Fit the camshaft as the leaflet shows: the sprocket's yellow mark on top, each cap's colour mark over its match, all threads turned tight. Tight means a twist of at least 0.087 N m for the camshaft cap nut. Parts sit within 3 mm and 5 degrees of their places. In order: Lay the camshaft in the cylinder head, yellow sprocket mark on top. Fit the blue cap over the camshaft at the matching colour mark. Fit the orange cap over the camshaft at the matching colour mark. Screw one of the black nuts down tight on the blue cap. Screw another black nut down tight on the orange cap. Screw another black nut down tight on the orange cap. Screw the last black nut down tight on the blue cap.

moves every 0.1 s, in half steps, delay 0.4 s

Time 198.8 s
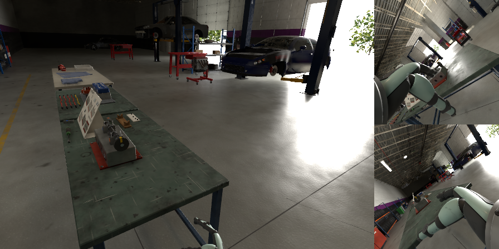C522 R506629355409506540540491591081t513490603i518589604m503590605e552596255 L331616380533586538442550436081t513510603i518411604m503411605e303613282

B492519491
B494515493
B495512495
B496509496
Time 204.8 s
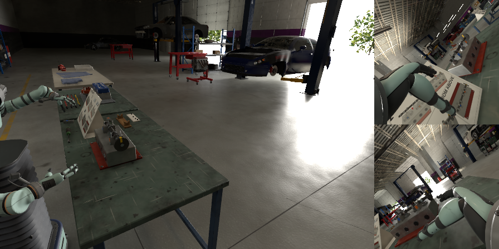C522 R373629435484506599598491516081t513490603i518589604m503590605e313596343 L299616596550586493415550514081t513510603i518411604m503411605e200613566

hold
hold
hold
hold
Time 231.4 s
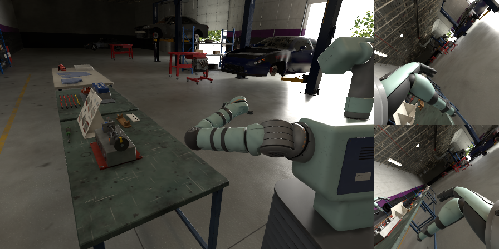C522 R687629499400505504503491600081t513490603i518589604m503590605e764596421 L562597525491587549515550414081t513510603i518410604m503411605e514591436

B526467514
B524469513
B522471512
B520474511
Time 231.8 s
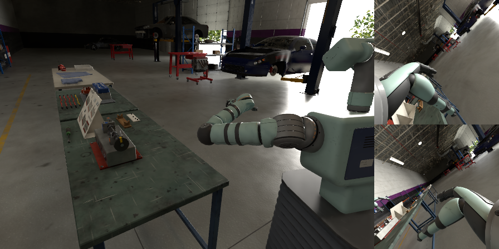C522 R696629519400505498498491600081t513490603i518589604m503590605e777596445 L570597538489587548520550415081t513510603i518410604m503411605e527591446

B518478510
B516481509
B513483507
B510486506
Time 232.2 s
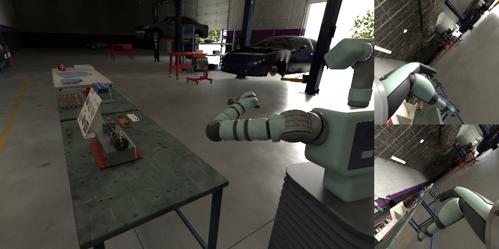C522 R703629535400505494493491599081t513490603i518589604m503590605e787596464 L576597548487587548523550416081t513510603i518410604m503411605e537591455

B508489505
B506492503
B504495502
hold
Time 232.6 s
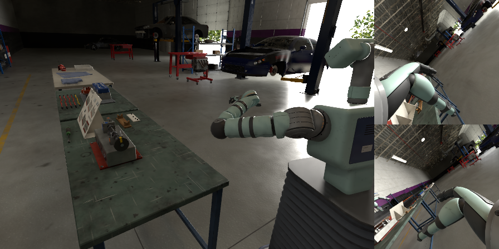C522 R706629545401505491491491599081t513490603i518589604m503590605e792596477 L579597555486587547525549417081t513510603i518410604m503411605e543591461

hold
hold
hold
hold
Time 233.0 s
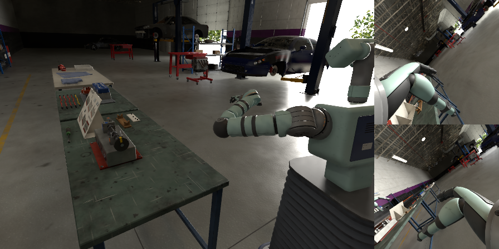C522 R708629549401505490490491599081t513490603i518589604m503590605e794596482 L580597558485587547526550417081t513510603i518410604m503411605e545591463

hold
B501500500
B504500501
B508500502
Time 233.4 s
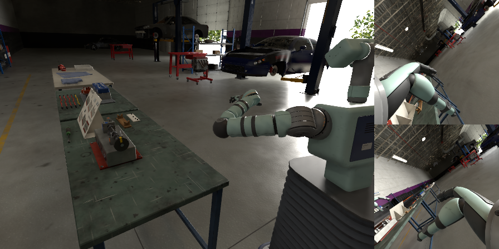C522 R707629549401505490490491599081t513490603i518589604m503590605e794596482 L580596557485587547526550417081t513510603i518410604m503411605e545591463

B512500503
B517500504
B521500505
B525500506
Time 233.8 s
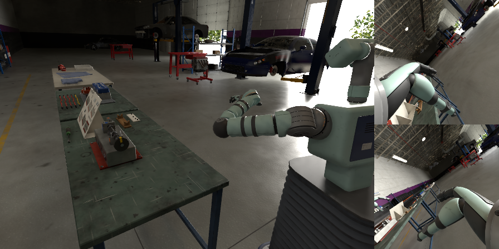C522 R707629549401505490490491599081t513490603i518589604m503590605e794596483 L580596558485587547526550417081t513510603i518410604m503411605e545592464

B529500507
B533500508
B537501509
B540501510
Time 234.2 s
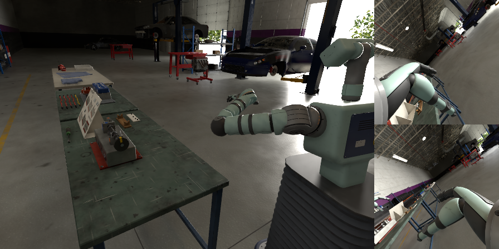C522 R704629557401505489488491599081t513490603i518589604m503590605e791596491 L576597564484587547527550418081t513510603i518410604m503411605e543592469

B544500510
B547500511
B550501512
B553501513
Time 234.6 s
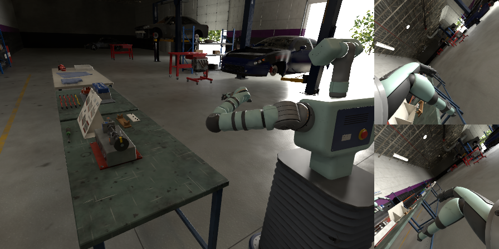C522 R696629571401505486486491599081t513490603i518589604m503590605e785596508 L569596575483587547529550418081t513510603i518410604m503411605e537592480

B556501514
B559501514
B561501514
B563501515
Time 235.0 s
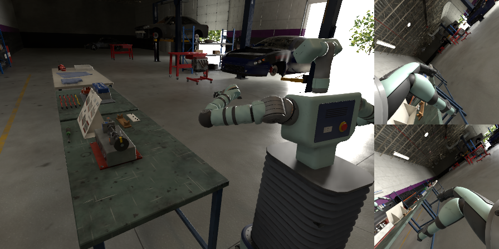C522 R685629591402505483483491598081t513490603i518589604m503590605e776596531 L557596591482587546532550419081t513510603i518410604m503411605e529592495

B565501516
B567501516
B569501516
B570501517
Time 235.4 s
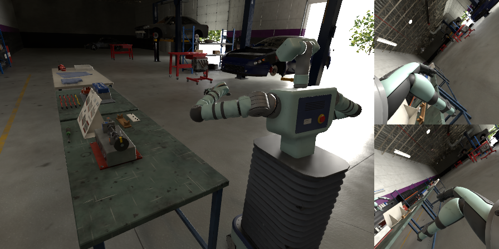C522 R669629616402505479478491597081t513490603i518589604m503590605e763596560 L542597610480587545536550421081t513510603i518410604m503411605e518592513

B570501517
B571501517
B572501517
B572502517
